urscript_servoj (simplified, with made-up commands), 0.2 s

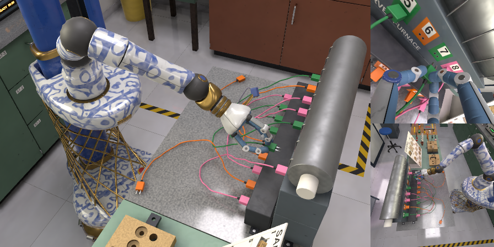R joints 19 49 52 100 39 -27 -3, 723 219 975, 82 31 -48, 51 -78 37, 9, tips 0 -19 145, 2 0 138, -13 11 145. Torso joints 493. Base. Camera 1103 -331 1754, -55 40 -73, 64 77 -6
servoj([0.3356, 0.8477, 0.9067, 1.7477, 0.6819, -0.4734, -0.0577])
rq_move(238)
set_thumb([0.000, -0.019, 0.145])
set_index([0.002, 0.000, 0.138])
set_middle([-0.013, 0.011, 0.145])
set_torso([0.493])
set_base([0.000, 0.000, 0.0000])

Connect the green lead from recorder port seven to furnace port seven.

servoj([0.3153, 0.9009, 0.8867, 1.6591, 0.6502, -0.3932, -0.0873])
rq_move(254)
set_thumb([0.000, -0.005, 0.139])
set_index([0.000, -0.001, 0.136])
set_middle([-0.001, -0.007, 0.135])
set_base([0.000, 0.000, -0.0001])
